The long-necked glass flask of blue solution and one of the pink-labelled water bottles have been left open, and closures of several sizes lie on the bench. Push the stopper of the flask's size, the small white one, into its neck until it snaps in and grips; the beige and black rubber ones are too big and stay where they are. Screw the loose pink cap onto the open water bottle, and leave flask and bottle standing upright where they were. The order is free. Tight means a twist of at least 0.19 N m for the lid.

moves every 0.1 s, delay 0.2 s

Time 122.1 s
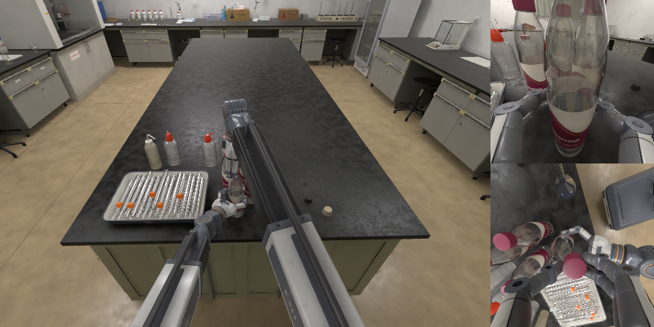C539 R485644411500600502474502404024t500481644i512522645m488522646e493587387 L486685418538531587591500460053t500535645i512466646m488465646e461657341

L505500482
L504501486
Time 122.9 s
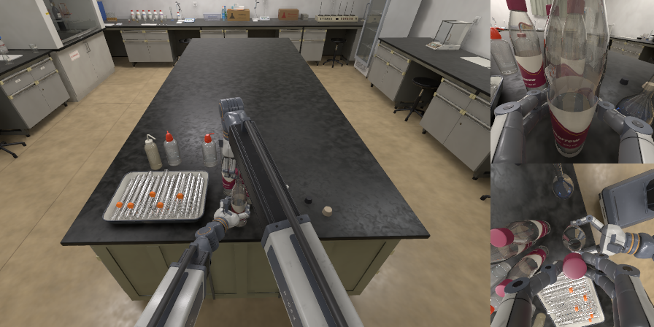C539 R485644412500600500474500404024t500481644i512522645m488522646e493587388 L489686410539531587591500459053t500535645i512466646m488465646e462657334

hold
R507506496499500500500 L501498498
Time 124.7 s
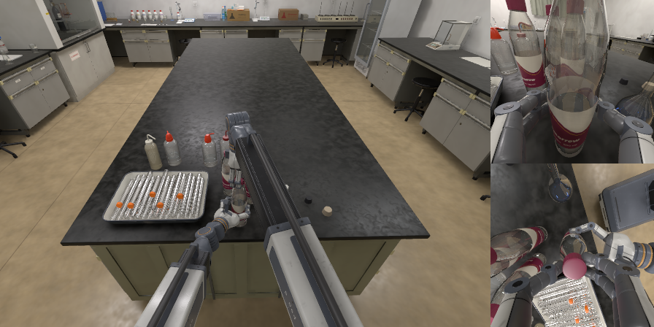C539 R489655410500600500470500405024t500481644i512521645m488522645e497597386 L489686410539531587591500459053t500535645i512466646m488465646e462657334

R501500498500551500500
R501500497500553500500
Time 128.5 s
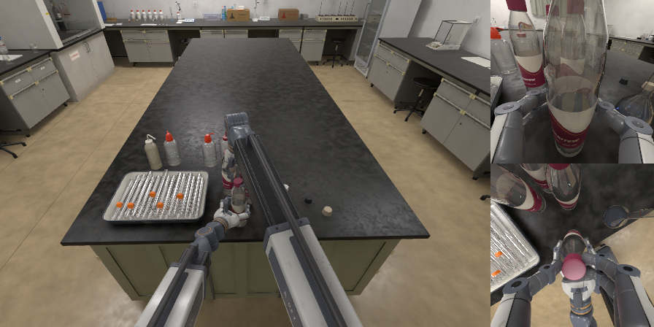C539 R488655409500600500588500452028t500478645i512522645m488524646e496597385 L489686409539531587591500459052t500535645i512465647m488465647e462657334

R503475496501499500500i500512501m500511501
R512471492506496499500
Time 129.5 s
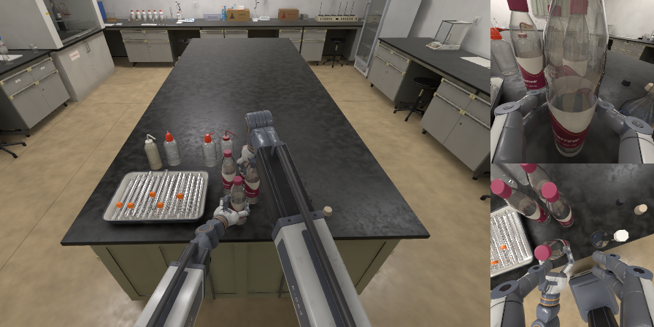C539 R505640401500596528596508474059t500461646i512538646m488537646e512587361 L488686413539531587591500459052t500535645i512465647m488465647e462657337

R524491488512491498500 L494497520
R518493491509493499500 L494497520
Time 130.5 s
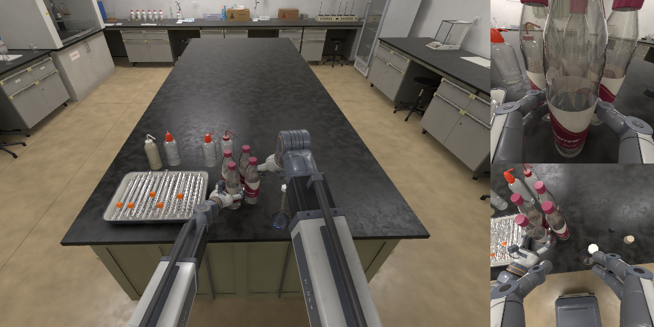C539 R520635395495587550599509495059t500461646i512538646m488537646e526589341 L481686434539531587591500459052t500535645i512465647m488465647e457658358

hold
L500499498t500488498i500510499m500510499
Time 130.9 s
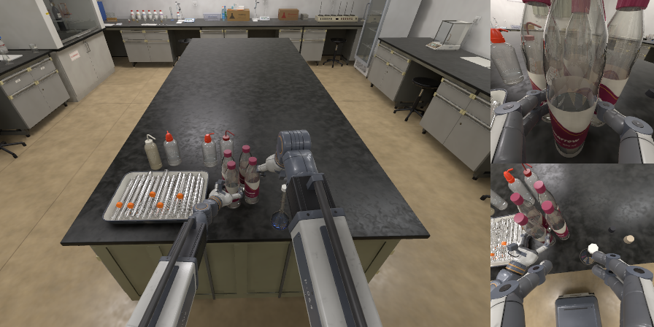C539 R520635395495587550599509495059t500461646i512538646m488537646e526589341 L481686434539531587591500459052t500535645i512465647m488465647e457658358

Lt500502500i500497500m500498500
Lt500503500i500497500m500497500
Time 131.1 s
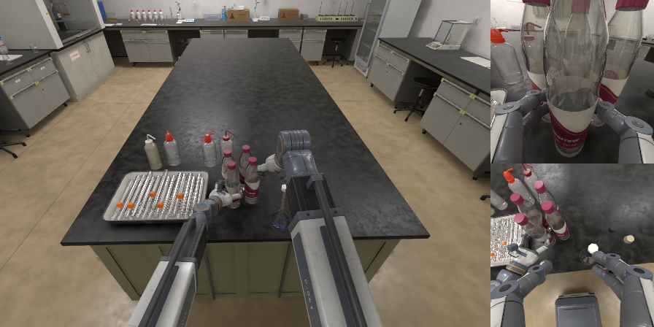C539 R520635395495587550599509495059t500461646i512538646m488537646e526589341 L481686434539531587591500459056t500537645i512464647m488464647e457658357

Lt500507500i500493500m500493500
Lt500517500i500486500m500484500
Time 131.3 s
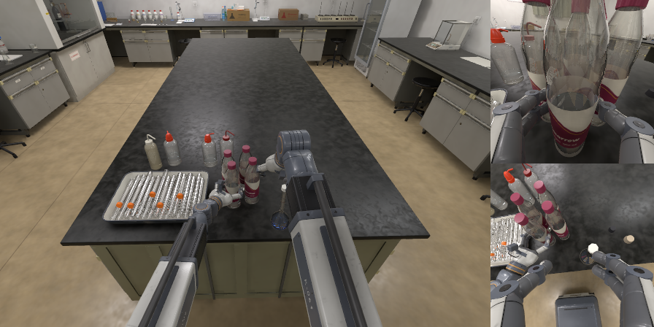C539 R520635395495587550599509495059t500461646i512538646m488537646e526589341 L481686434539531587591500459059t500538645i512462647m488462647e457659357

L499498497t500514500i500486500m500487500
L496495489
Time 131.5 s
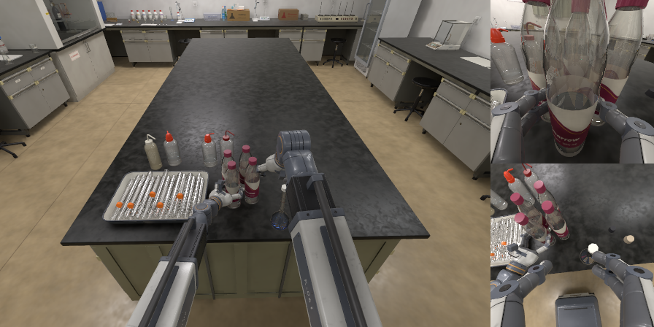C539 R520635395495587550599509495059t500461646i512538646m488537646e526589341 L481686434539531587591500459067t500542645i512459647m488458647e457659357

L491490479
L484483472497500501500
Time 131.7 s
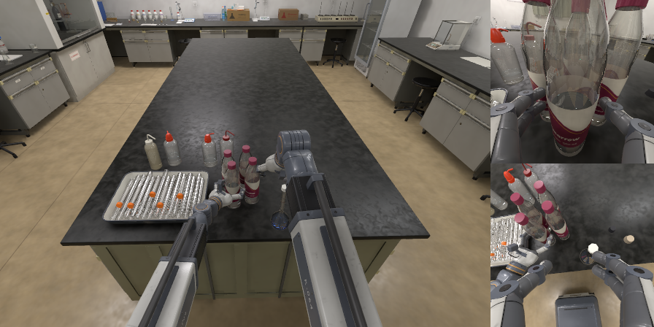C539 R520635395495587550599509495059t500461646i512538646m488537646e526589341 L481686433539531587591500459087t500553646i512449647m488449647e456658356

L479477469492501503500
L477474472488501505500
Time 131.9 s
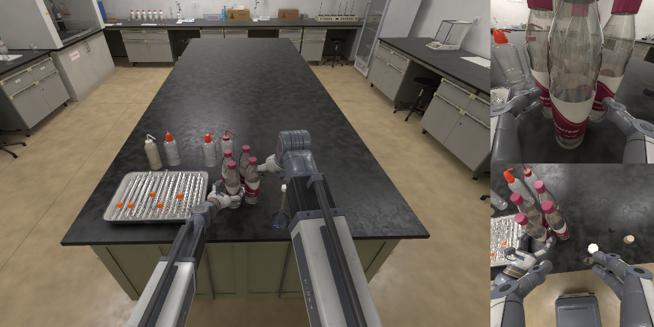C539 R520635395495587550599509495059t500461646i512538646m488537646e526589341 L478684428539532587591500459089t500554645i512447647m488448647e454654350

L476472476486500507500
L475471480484499508500
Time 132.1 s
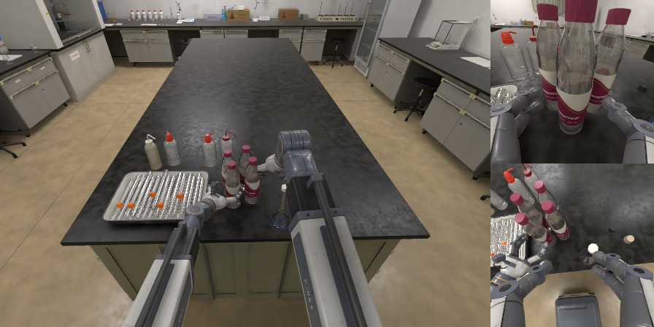C539 R520635395495587550599509495059t500461646i512538646m488537646e526589341 L474679422539538584591500458090t500554645i512447647m488447647e450646346

L475472481484499507500
L476475482485500506500
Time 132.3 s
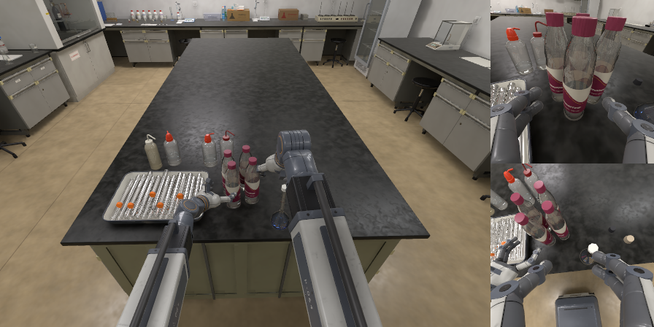C539 R520635395495587550599509495059t500461646i512538646m488537646e526589341 L470675418537546581591500458090t500554645i512447647m488447647e449641344

L480477484487500506500
L485482488490500505500
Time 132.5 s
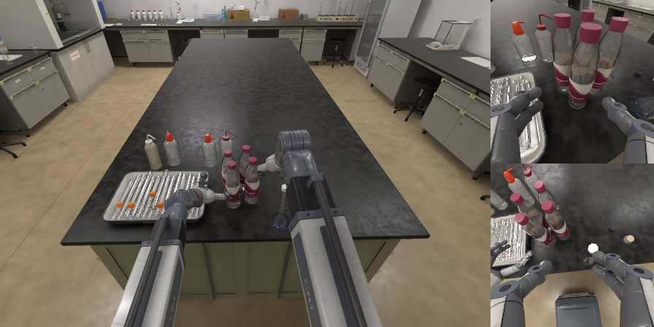C539 R520635395495587550599509495059t500461646i512538646m488537646e526589341 L464669414534557575591500459090t500554645i512447647m488447647e446631343

L490487492493500503500
L495493496
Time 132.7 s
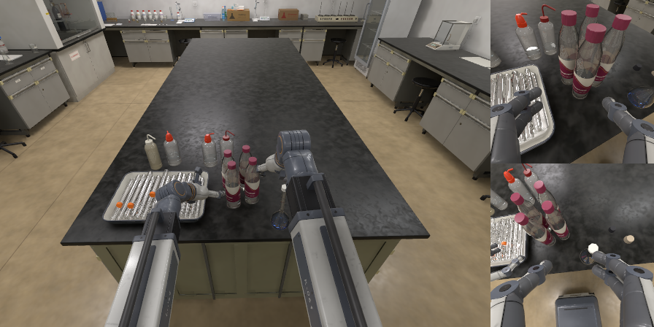C539 R520635395495587550599509495059t500461646i512538646m488537646e526589341 L459664410530567568591500459090t500554645i512447647m488447647e443621343

L499497498499500501500
hold
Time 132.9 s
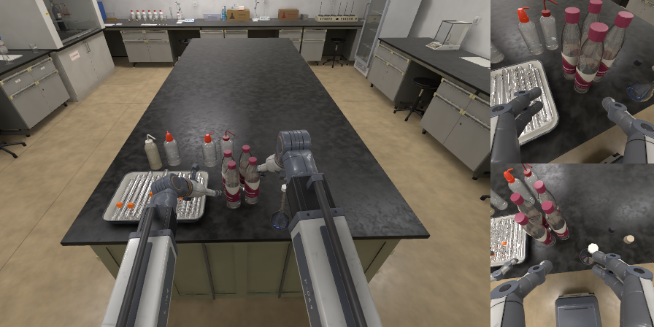C539 R520635395495587550599509495059t500461646i512538646m488537646e526589341 L457662409529570565591500459090t500554645i512447647m488447647e442619344

hold
hold
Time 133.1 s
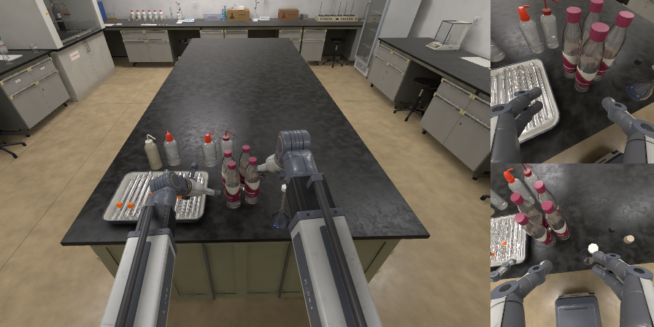C539 R520635395495587550599509495059t500461646i512538646m488537646e526589341 L457662408529571565591500459090t500554645i512447647m488447647e443619344

hold
hold
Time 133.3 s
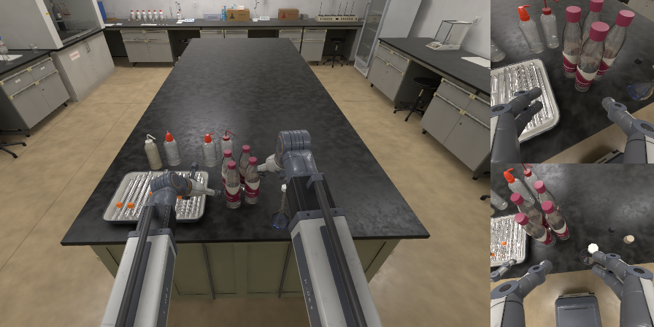C539 R520635395495587550599509495059t500461646i512538646m488537646e526589341 L457662408529571565591500459090t500554645i512447647m488447647e443619344

hold
hold
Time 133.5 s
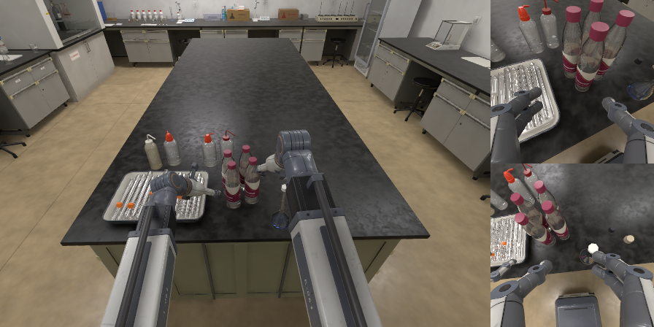C539 R520635395495587550599509495059t500461646i512538646m488537646e526589341 L457662408529571565591500459090t500554645i512447647m488447647e443619344

hold
hold
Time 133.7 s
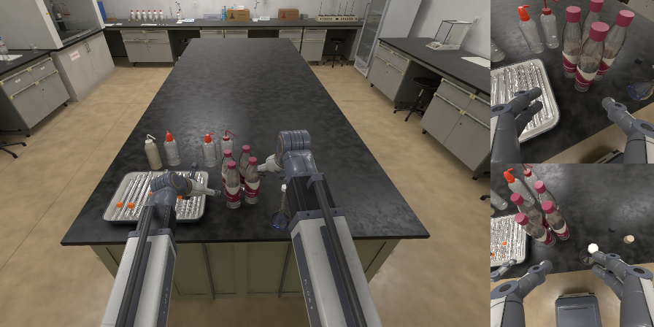C539 R520635395495587550599509495059t500461646i512538646m488537646e526589341 L457662408529571565591500459090t500554645i512447647m488447647e443619344

hold
hold
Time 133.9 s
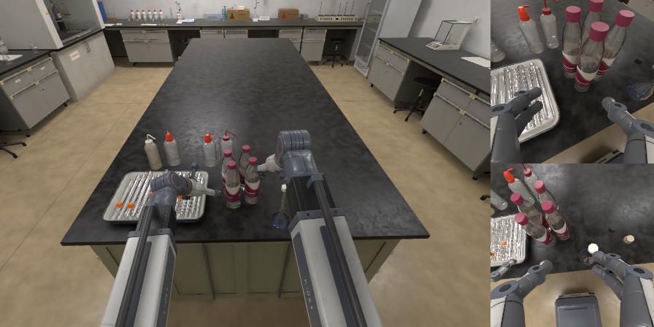C539 R520635395495587550599509495059t500461646i512538646m488537646e526589341 L457662408529571565591500459090t500554645i512447647m488447647e443619344

done
